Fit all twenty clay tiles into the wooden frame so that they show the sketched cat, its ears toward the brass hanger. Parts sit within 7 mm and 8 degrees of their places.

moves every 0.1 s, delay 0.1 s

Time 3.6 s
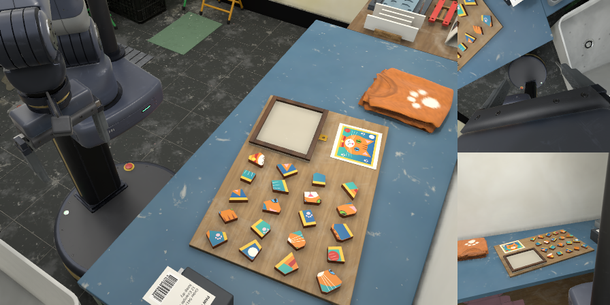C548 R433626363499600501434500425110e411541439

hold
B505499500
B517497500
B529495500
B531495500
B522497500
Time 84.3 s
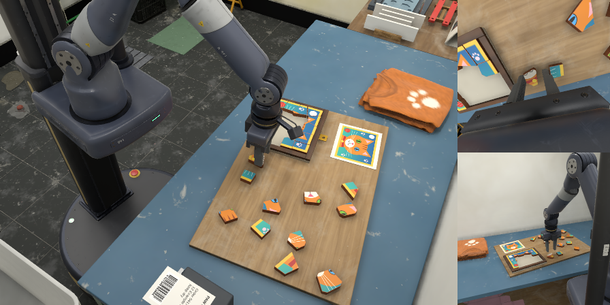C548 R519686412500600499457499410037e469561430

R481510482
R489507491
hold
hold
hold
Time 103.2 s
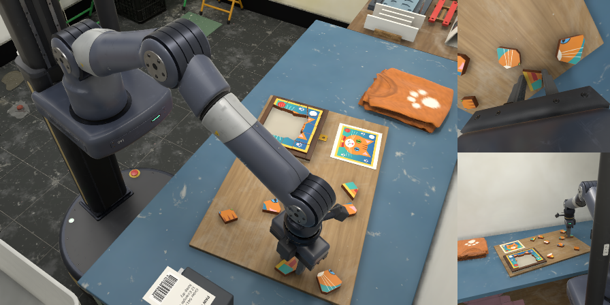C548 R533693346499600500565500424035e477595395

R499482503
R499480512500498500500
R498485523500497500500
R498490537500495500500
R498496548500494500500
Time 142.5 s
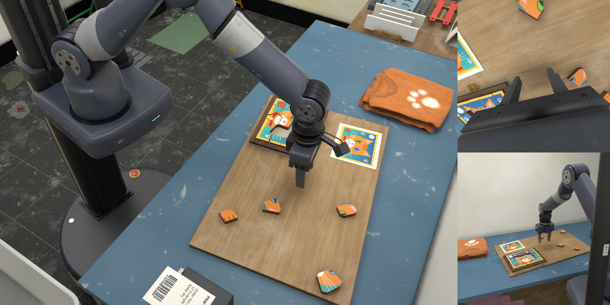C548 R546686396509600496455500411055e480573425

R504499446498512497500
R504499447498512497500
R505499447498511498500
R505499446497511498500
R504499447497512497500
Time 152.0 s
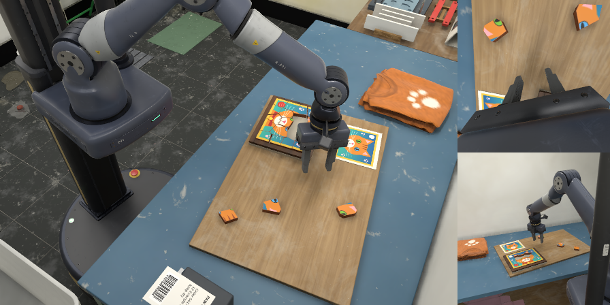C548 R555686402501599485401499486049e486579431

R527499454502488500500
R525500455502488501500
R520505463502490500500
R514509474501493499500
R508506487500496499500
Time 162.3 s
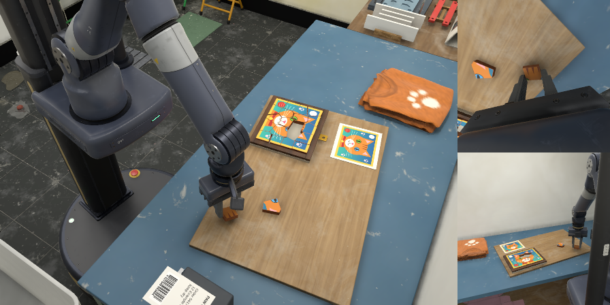C548 R499689377499600500415499448032e460563410

R521491533500490500500
R527497542500488500500
R530499547500487500500
R530500547500486500500
R530500546501486499500
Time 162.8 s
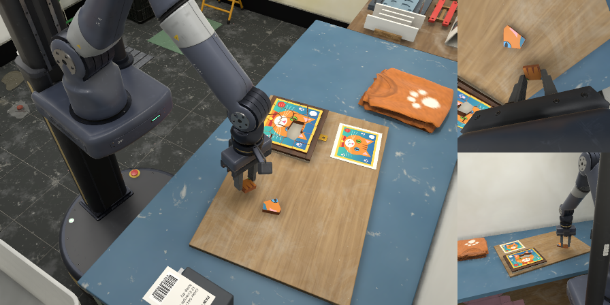C548 R511685396499600499426499433032e465560422

R530499547501486499500
R529499546501486500500
R529500546501486500500
R530500546500487500500
R530499546500487499500
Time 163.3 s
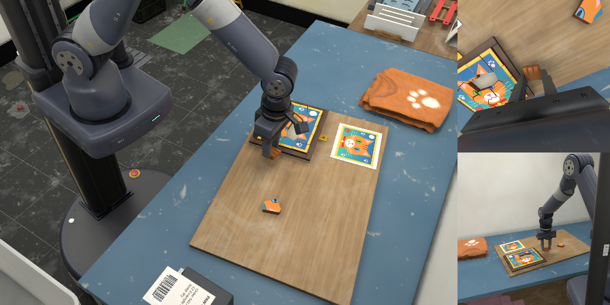C548 R527685421499600500446499416032e473563435

R529499546501486499500
R528500545501486500500
R522503536500490500500
R516506525500493499500
R508504513501496499500
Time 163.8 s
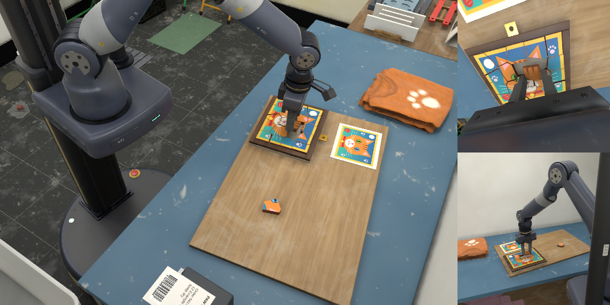C548 R542685443499600499466499406032e481569448

hold
hold
R499499499500500500500
hold
hold
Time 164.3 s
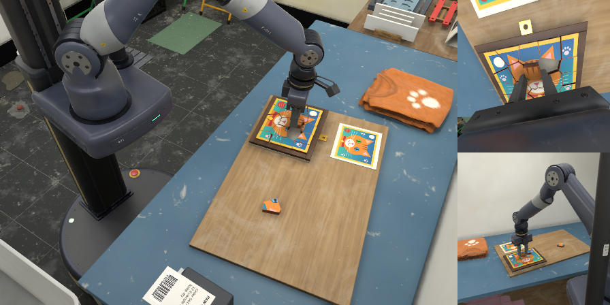C548 R545687448499600500471500404032e483571449

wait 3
R499500500
R499502499
R499504499
R499505500
R499505501
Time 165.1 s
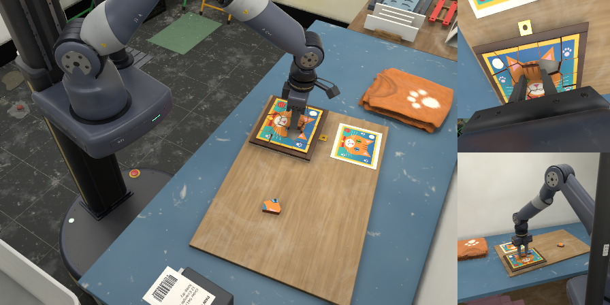C548 R545688448499600500471499404032e483572449

R499504501
hold
hold
hold
R499499500500500500510
R499499500500500500504
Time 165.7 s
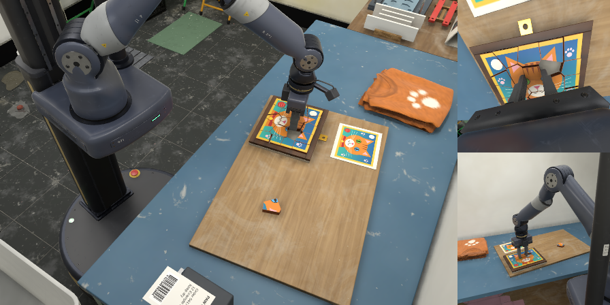C548 R545690448499600500471499404032e484573449

hold
hold
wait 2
R499495500
R498490498500500500510
R495490490
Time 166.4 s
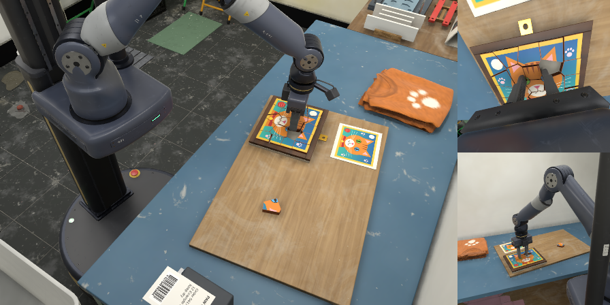C548 R545690448499600500471499404036e484573449

R492494478500499500500
R489497464
R487498454500499499500
R485499450500499500500
R484499449499498500500
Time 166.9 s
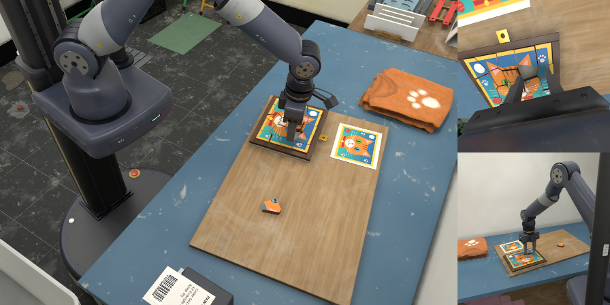C548 R541686434499600500472500404046e481569442

R484499450
R485499450500499500500
R485499449500499500500
R484499450499498500500
R484499450
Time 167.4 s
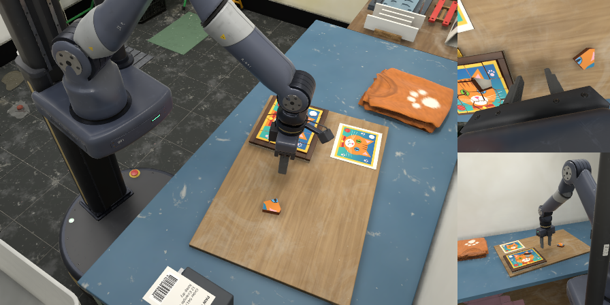C548 R533686406499600500475500403046e477569427

R485500451500499500500
R487505460500499500500
R490510472
R495507486
R498502496
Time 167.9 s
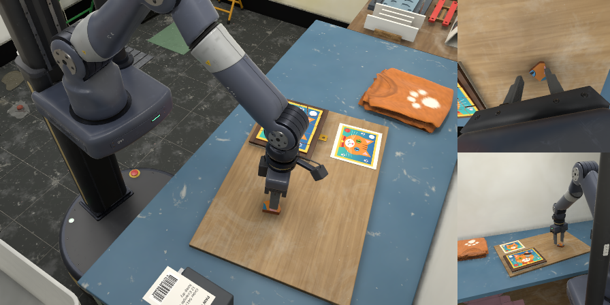C548 R527689384499600500477500403046e474572415

hold
hold
hold
R499502501
R499506500
R499507500
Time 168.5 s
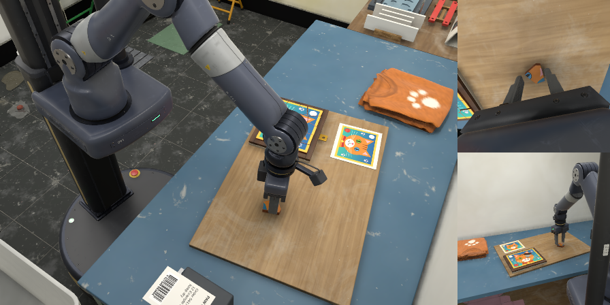C548 R526690383499600500477500403046e474573414

R499505500
hold
hold
R499499500500499500489
hold
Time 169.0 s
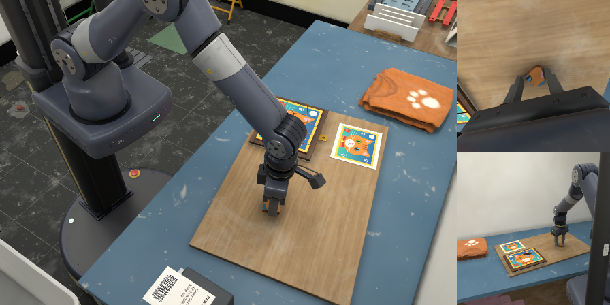C548 R526692383499600500477500403046e475574413

hold
hold
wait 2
R499491501
R499482502
R502479512500494500500
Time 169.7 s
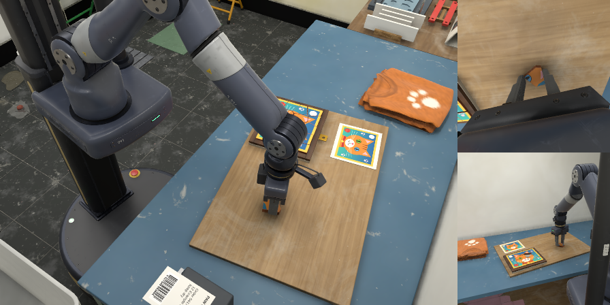C548 R526691383499600500478500402038e475573414

R506483524500487500500
R511491538500480500500
R514497549500475500500
R516499554500472500500
R515499554500472500500
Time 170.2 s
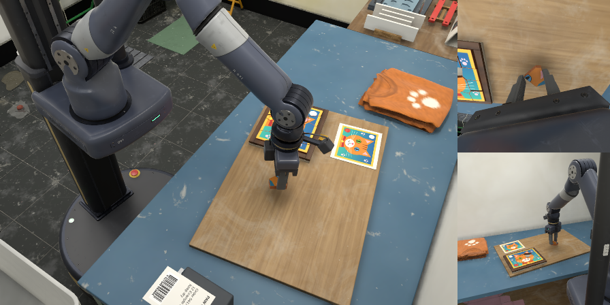C548 R530684395499600500501500400038e475568423

R515499553501472500500
R515499553501472500500
R515499553501472500500
R514500551501473499500
R511503541500478499500
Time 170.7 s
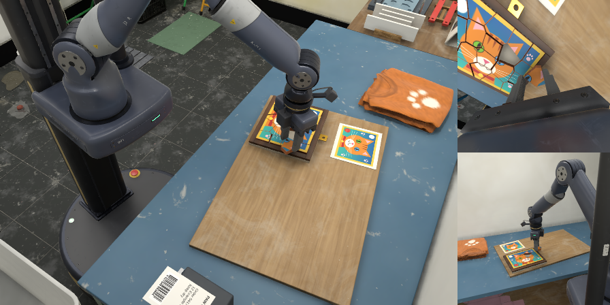C548 R539684425499600499552500415038e479568439

R508505529500484500500
R504504516501492500500
hold
hold
R499499499500500500500
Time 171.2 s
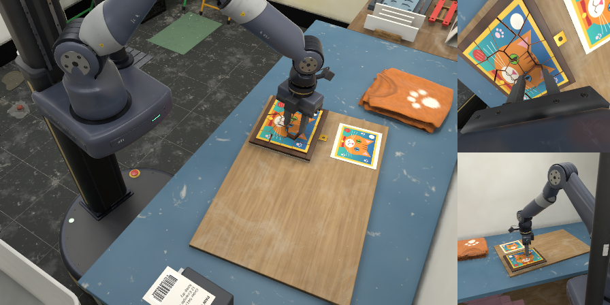C548 R544686442499600500575501434038e482570446

hold
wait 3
R499500499
R499501499500499500500
R499504500
R499506500
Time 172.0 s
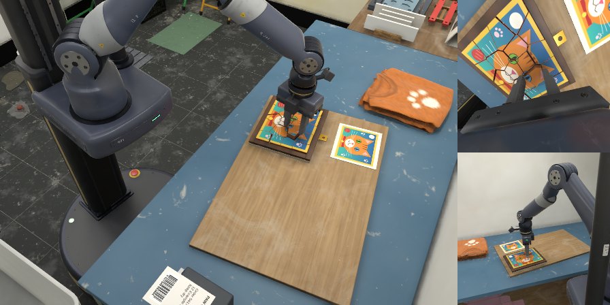C548 R544687441499600500576501435038e482571446

R499506500
R498504499
R498502500
R499500500
hold
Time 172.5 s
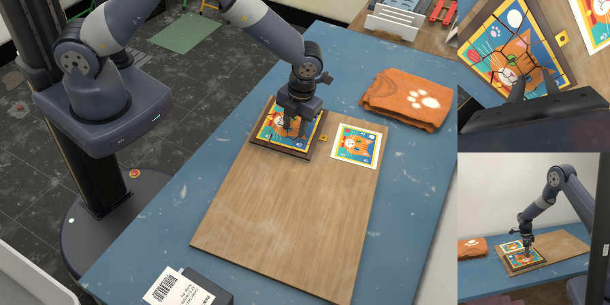C548 R544690441499600500576501435038e484572445

hold
R499499500500500499510
R499499500500500499504
hold
hold
hold
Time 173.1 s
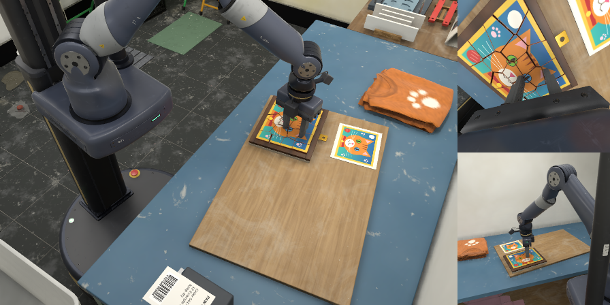C548 R544690441500600500576500435042e484572445

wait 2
R499494500
R497486500500500500538
R489476500
R480468501
R473461502
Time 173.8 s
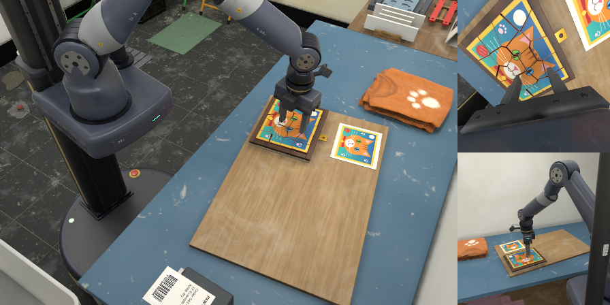C548 R541682441500600500576500435060e480568446

R470457502
R470456502
R472459502
R478469502
R486480501
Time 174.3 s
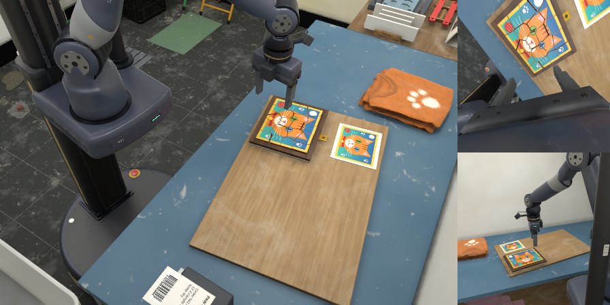C548 R526660442500600500576500435080e460552447

R493490500
hold
hold
hold
hold
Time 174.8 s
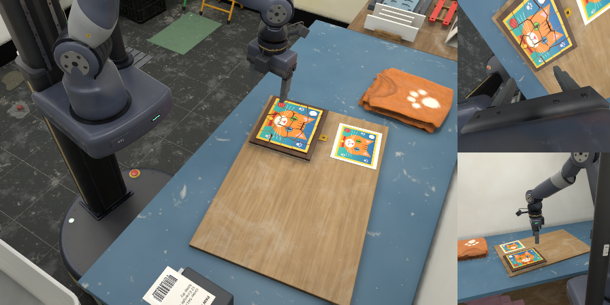C548 R524657443500600500576500435080e455549447

hold
hold
hold
hold
hold
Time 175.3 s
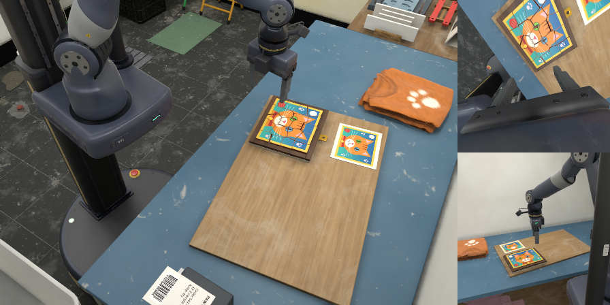C548 R524657443499600500576500435080e455549447

done
